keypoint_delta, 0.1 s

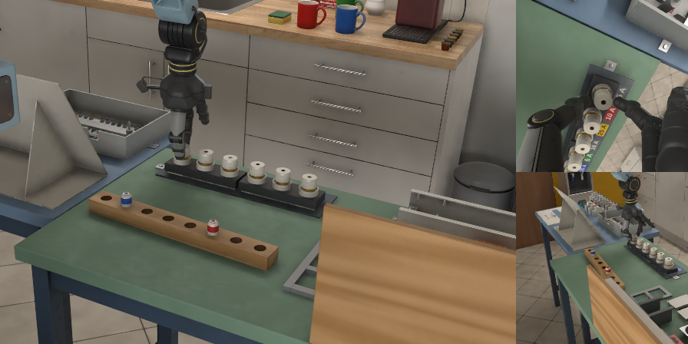R -138 666 1547, 0 100 7, 11 -7 99, 39, tips 0 -32 176, 30 118 163, 0 30 178, -30 121 161. Camera 742, 2 43 90, 100 -5 0

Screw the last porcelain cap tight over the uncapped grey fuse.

R503504502508499513481502482t500509500i500506494m500491500r500504497
